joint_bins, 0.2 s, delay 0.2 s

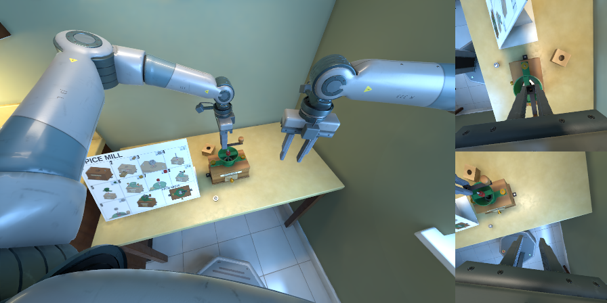R joints 102 37 -92 123 -80 89 -94, 488 -141 321, 0 0 -100, 0 -100 0, 44. L joints 104 25 -116 99 -80 69 1, 612 115 209, 0 0 -100, 92 39 0, 22. Torso joints 812. Base. Camera 134 12 715, 65 11 -75, 17 -99 0

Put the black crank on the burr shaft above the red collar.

128 128 128 128 128 128 128 88 128 128 128 128 128 128 128 1 128 128 128 128
